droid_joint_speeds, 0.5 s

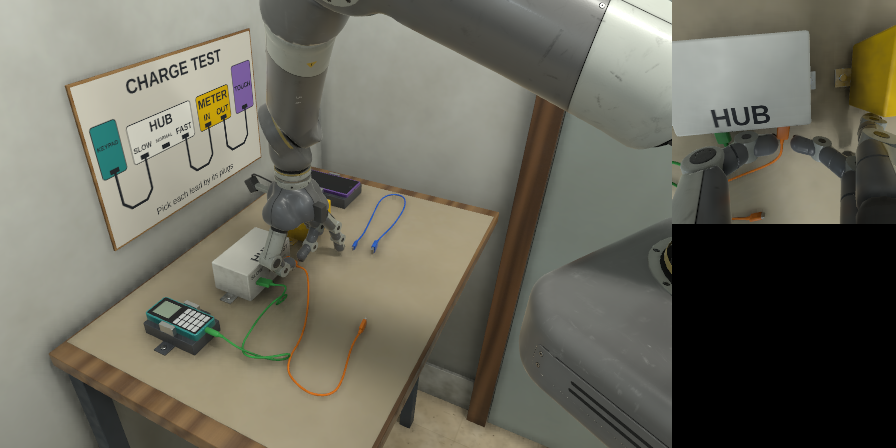R joints -47 61 -40 96 42 47 34, 621 172 31, 6 -1 -100, 40 -92 3, 14, tips 0 -19 158, 30 106 172, 0 18 161, -30 95 176. Torso joints 849. Base. Camera -57 481 591, 73 -42 -54, -51 -86 0

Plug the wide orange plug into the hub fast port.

[-0.02, 0.07, -0.02, -0.04, -0.09, 0.06, 0.04, 0.91, 0.000, 0.000, 0.000, 0.000, 0.023, -0.019, 0.000, -0.002, -0.002, 0.000, 0.046, -0.030, 0.000, 0.000, 0.000, 0.000]
